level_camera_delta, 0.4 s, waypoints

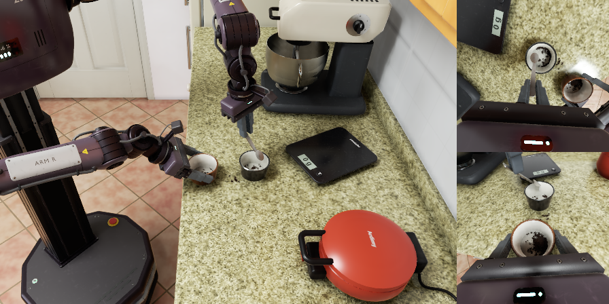R -54 727 729, 75 62 23, 29 0 -96, 83. L 60 647 787, 12 99 3, -74 11 -66, 11. Camera 762, 1 68 74, 100 -2 0

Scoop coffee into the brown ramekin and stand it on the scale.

R500500500500500500487 L508531495511504505489
